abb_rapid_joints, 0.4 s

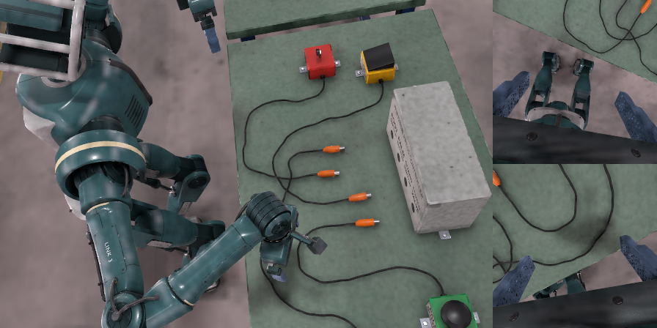R joints 23 89 -11 111 -88 97 -129, 370 -450 992, 8 0 -100, -50 -86 -5, 110. L joints 143 11 -101 83 -39 97 -110, 352 -4 1227, 0 0 -100, 0 -100 0, 110. Torso joints 364. Base. Camera 345 -785 1945, 0 51 -86, 95 -26 -16
T_ROB_R: MoveAbsJ [22.6,88.9,-10.6,110.6,-88.2,97.1,-128.7], vmax, fine, tool0;
T_ROB_R: g_MoveTo 110.0;
T_ROB_L: MoveAbsJ [142.5,11.2,-101.0,83.2,-39.2,97.2,-109.7], vmax, fine, tool0;
T_ROB_L: g_MoveTo 110.0;
Set_torso [364.3];
Set_base [0.0,0.0,0.0];

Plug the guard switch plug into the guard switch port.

T_ROB_R: MoveAbsJ [40.9,73.3,-36.7,112.4,-106.2,93.9,-119.0], vmax, fine, tool0;
T_ROB_L: MoveAbsJ [142.6,11.1,-100.9,82.8,-39.1,97.5,-109.9], vmax, fine, tool0;
Set_torso [362.1];
